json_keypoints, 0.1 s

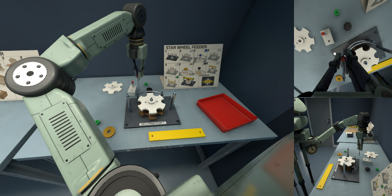R 684 -198 187, -1 0 -100, -76 -65 1, 13. Base. Head -25 43. Camera 231 -35 461, 66 -31 -69, -43 -90 0
{"arm": {"points": [684.7, -197.8, 307.5, 696.0, -187.5, 187.3, 671.2, -208.5, 187.6]}, "base": [0.0, 0.0, 0.000], "head": [-0.440, 0.758]}

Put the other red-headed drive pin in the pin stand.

{"arm": {"points": [737.4, -178.1, 281.7, 744.0, -170.3, 161.7, 731.5, -186.0, 161.7]}}
